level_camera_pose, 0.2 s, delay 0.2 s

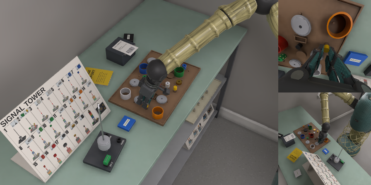R 17 1077 932, -22 97 13, -54 -1 -84, 16. Base. Camera 1122, 0 74 68, 100 0 0
R504769483478597513446499416016 B500500500

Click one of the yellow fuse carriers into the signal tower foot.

R504767483478597513446499416008
